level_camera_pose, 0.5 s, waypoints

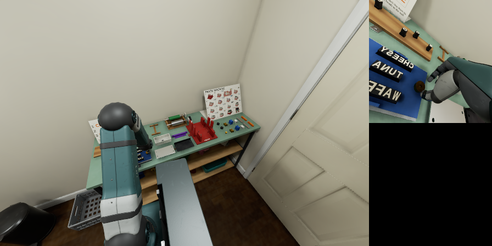R -261 761 558, 0 100 0, -16 0 99, 16, tips 15 25 124, 15 68 125, 6 44 74. Base. Head -105 41. Camera 797, 0 66 75, 100 0 0
R435690389500600500484500599016t500500500i500500500m500500500 B500500500 E500500

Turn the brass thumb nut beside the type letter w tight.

R427690383500600500478500597015t502503500i499499500 B500500501
